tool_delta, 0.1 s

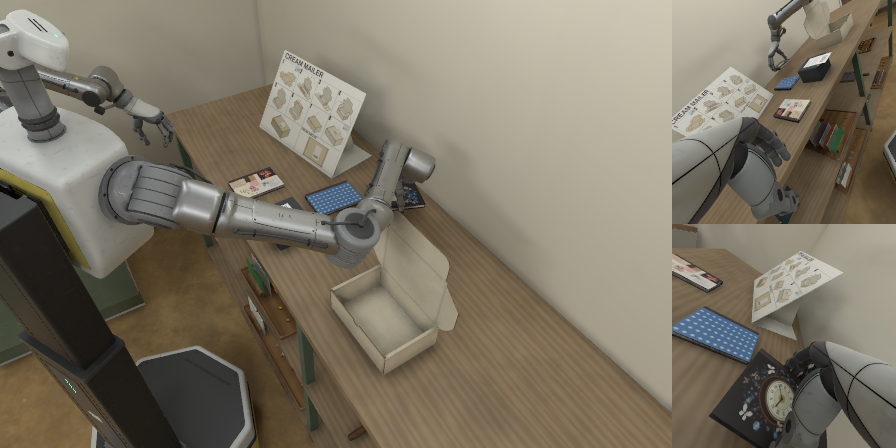R 166 983 1118, -1 100 4, -22 -5 98, 104, tips 8 -13 131, 25 107 135, 6 108 135, -11 108 132. L -587 918 1309, 0 100 0, -100 0 0, 43, tips 14 -21 134, 25 -81 135, 7 -81 135, -11 -81 131. Base. Camera 1056, 0 70 71, 100 1 0

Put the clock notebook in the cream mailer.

R506498471500500500485t497515502i498480502m500491501r500498500 L500500500500500500500t499500500i500500500 B500500500
